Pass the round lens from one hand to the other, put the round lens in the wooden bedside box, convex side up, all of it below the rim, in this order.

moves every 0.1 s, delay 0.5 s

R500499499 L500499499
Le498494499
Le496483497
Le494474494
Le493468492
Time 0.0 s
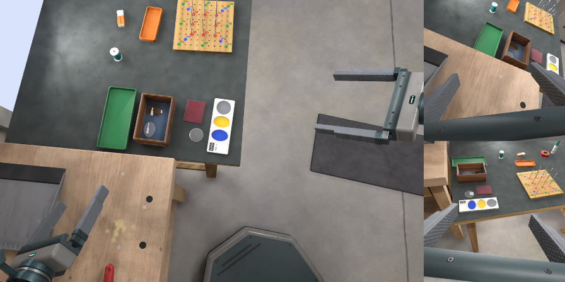C576 R565653310425559530540504592128e675668268 L426671257510563577587457524128e397658128

Le494468493
Le495470495
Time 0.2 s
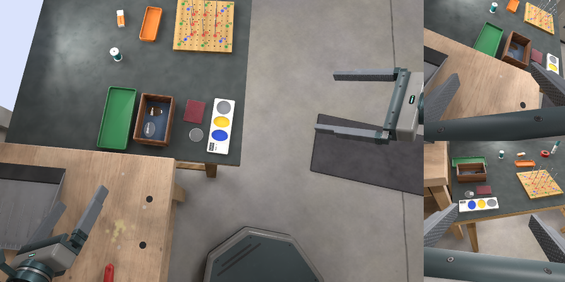C576 R565653310425559530540504592128e675668268 L426671257510563577587457524128e397658128

Le495469494
Le496470496
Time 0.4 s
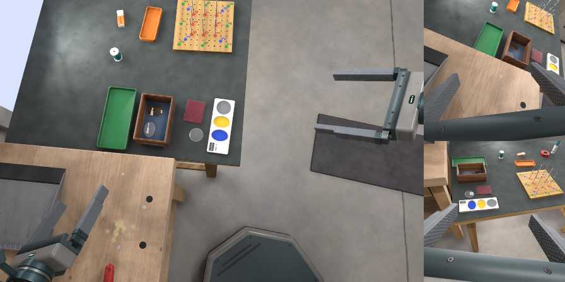C576 R565652310425559530540504592128e676668268 L426671257510563577587457524128e396654128

Le497471497
Le498473499
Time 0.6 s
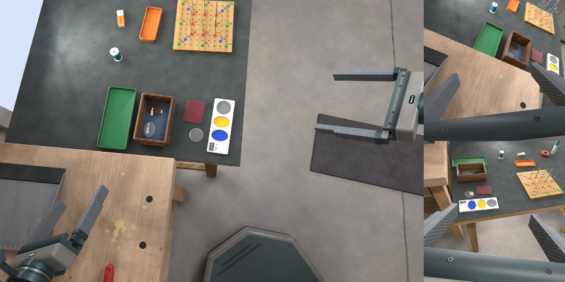C576 R565653310425559530540504592128e675668268 L426671257510563577587457524128e395649126

Le498473498
Le498471498
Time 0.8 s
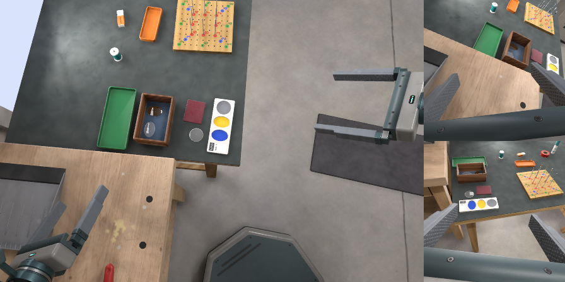C576 R565653310425559530540504592128e675668268 L426671257510563577587457524128e394645125

Le498472499
Re500499501 Le499473500
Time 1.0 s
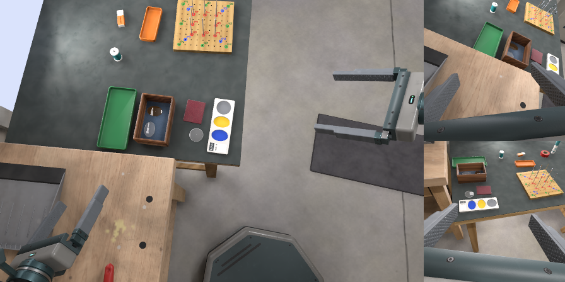C576 R565652310425559530540504592128e676668268 L426671257510563577587457524128e394640125

Le500474501
Le501473503
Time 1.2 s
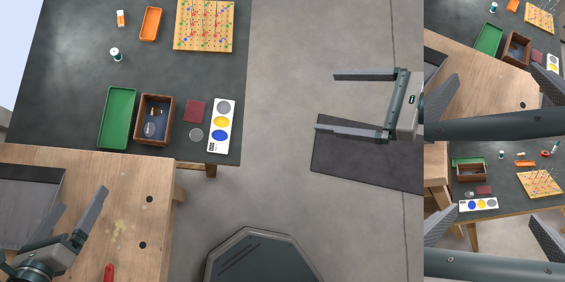C576 R565652310425559530540504592128e675668268 L426671257510563577587457524128e393636124

Le501473503
Le501474502
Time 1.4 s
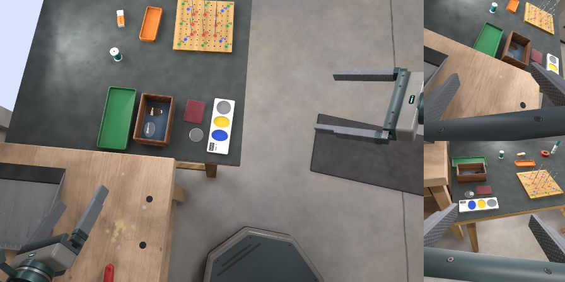C576 R565653310425559530540504592128e675668268 L426671257510563577587457524128e393631124

Le502472504
Le502472503
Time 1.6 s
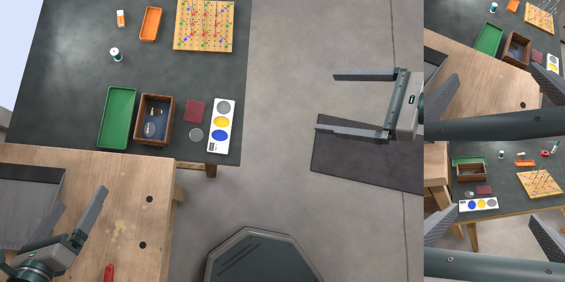C576 R565652310425559530540504592128e675668268 L426671257510563577587457524128e393627124

Le503471505
Le504470506
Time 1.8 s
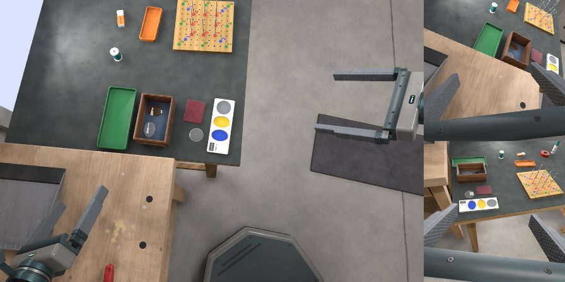C576 R565653310425559530540504592128e675668268 L426671257510563577587457524128e393623124

Le504470506
Le505468507
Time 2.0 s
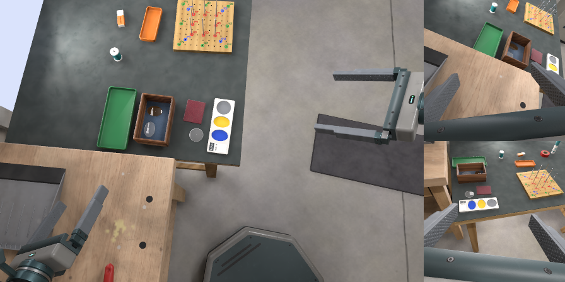C576 R565652310425559530540504592128e675668268 L426671257510563577587457524128e394619124

Le506468508
Le506471509
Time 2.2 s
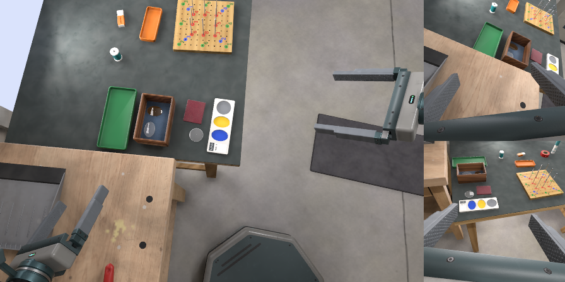C576 R565653310425559530540504592128e675668268 L426671257510563577587457524128e394615124

hold
hold
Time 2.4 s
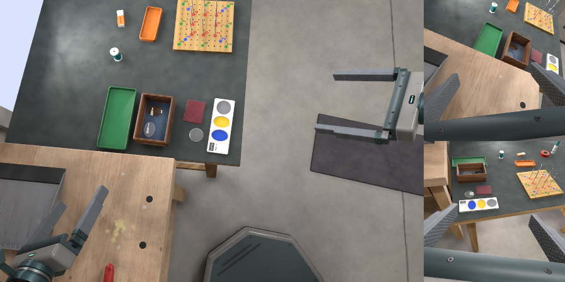C576 R565653310425559530540504592128e675668268 L426671257510563577587457524128e395610125

hold
hold
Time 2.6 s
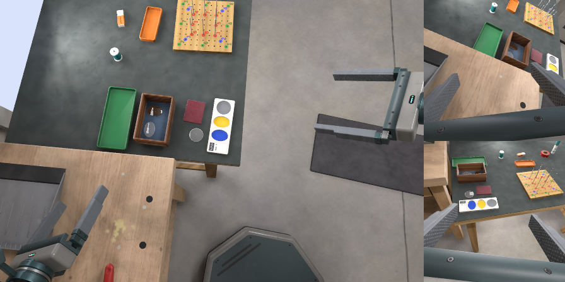C576 R565652310425559530540504592128e675668268 L426671257510563577587457524128e395606126

hold
L507492503500499501500e499502506
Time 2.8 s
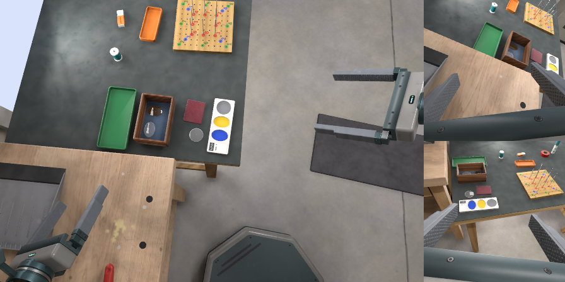C576 R565653310425559530540504592128e675668268 L426671257510563577587457524128e396602127

L514484508500498502493e499502512
L524474514499496504500e500495524
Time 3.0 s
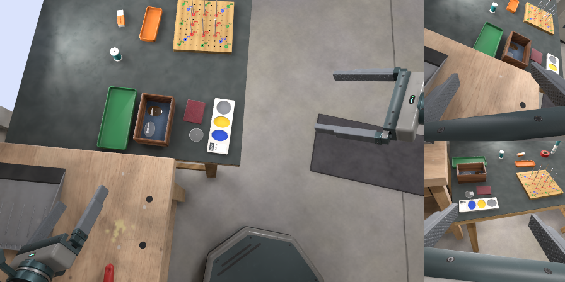C576 R565653310425559530540504592128e675668268 L426671257510563577587457524128e396601127

L532468520499494505491e503485536
R501499499 L542466527499493507500e508475554
L549471531499491508491e514470570
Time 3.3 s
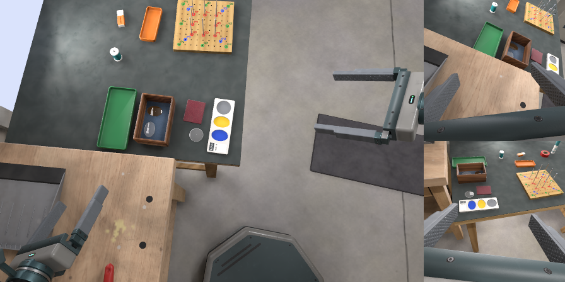C576 R565653310425559530540504592128e675668268 L426671257510563577587457524128e396601127

L554482535499490510500
L557494537499489510491
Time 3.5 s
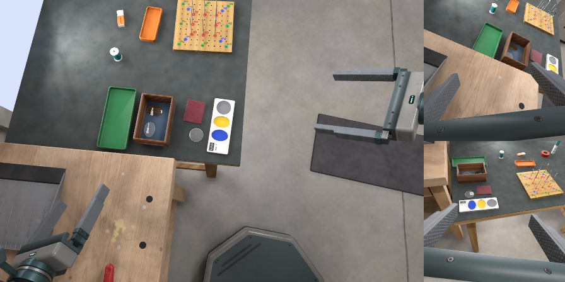C576 R565653310425559530540504592128e675668268 L428668258508563577587458525121e396601130

L557508536499489511500
L555519535499489510490
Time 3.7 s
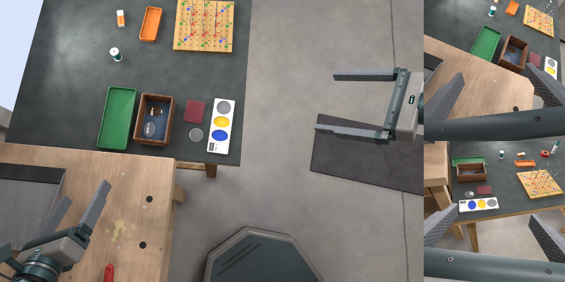C576 R565652310425559530540504592128e675668268 L433663261504564576587461529112e397598137

L553529533499489510500
L550537531499489510491
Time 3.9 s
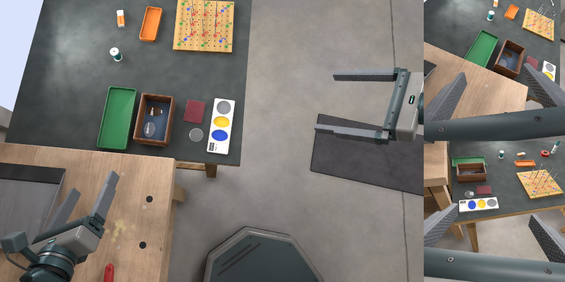C576 R565653310425559530540504592128e675668268 L440659266498565576588465533103e399593149

L548542529499490510500
L546546528499490509491e562523588
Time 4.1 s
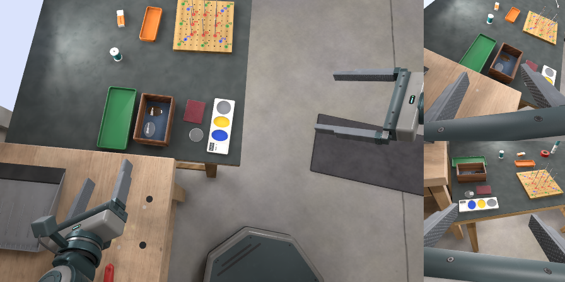C576 R565653310425559530540504592128e676668268 L449659272489566574587470539094e404589165

L545547527499491509500e566529581
L544548526499491509496
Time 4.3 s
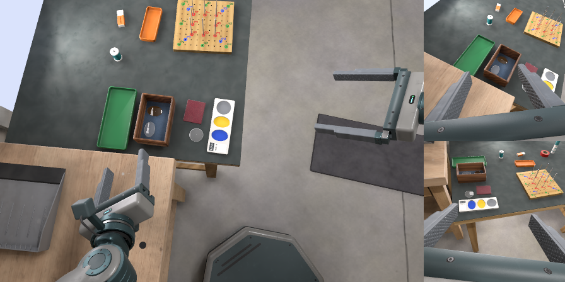C576 R565653310425559530540504592128e675668268 L457662278481566573586476544084e411589181

L542549526499491509500
L540551526499491509500
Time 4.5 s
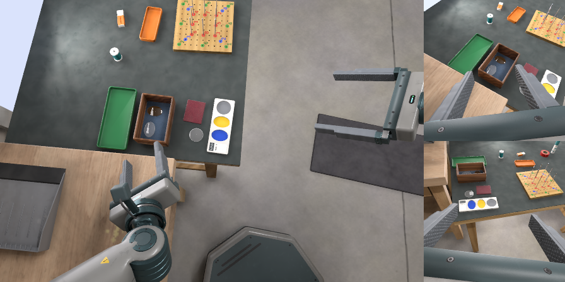C576 R565653310425559530540504592128e676668268 L465668283474566571585481549075e419591197

L535552526499492508500
L530552525499492507500
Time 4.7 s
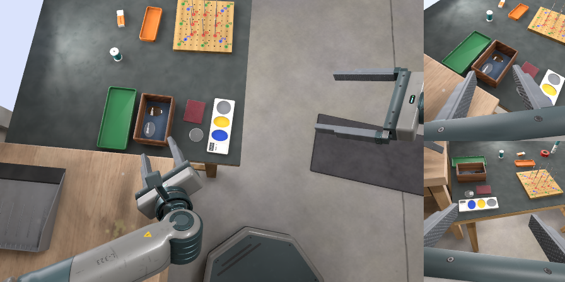C576 R565653310425559530540504592128e676668268 L472675288467565569583485554066e429595210

L520549523499494506500
L511545519
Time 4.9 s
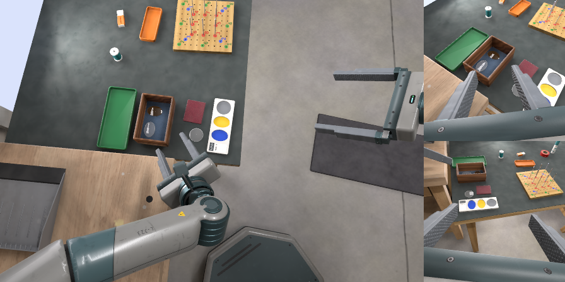C576 R565653310425559530540504592128e675668268 L478683293460563566581490558062e439600221

L502537515500498502500e515538509
L496529510e502538503
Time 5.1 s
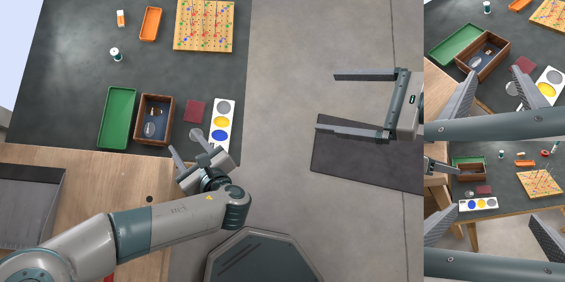C576 R565653310425559530540504592128e675668268 L484691297454562564578494562062e450608229

L495518506e495529499
hold
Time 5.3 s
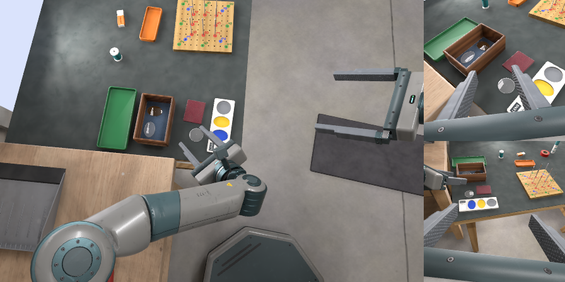C576 R565653310425559530540504592128e675668268 L489699301449561561575498566062e458615234

L498503500
hold
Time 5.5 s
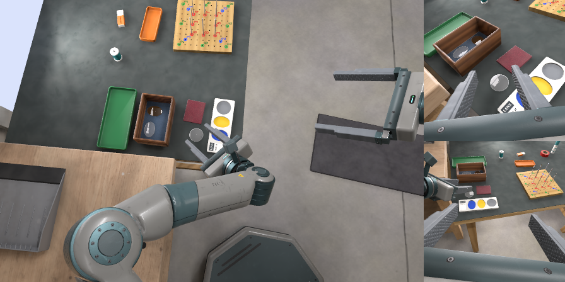C576 R565653310425559530540504592128e675668268 L491706305446560559574500567062e462621237

hold
hold
